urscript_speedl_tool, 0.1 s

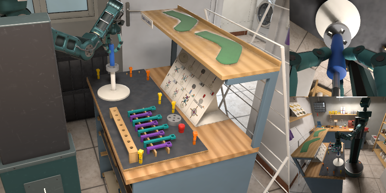R -166 566 1435, -1 100 0, 42 1 -91, 20, tips 0 -20 151, 15 9 151, -15 9 151. Base. Camera 834, 0 51 86, 100 -1 0

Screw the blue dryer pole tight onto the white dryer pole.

speedl(in_tool([0.000, -0.001, -0.003, 0.00, 0.00, 1.76]), a=5)
rq_move(246)
set_thumb([0.000, 0.000, 0.000])
set_index([0.000, 0.000, 0.000])
set_middle([0.000, 0.000, 0.000])
set_base([0.000, 0.000, 0.00])
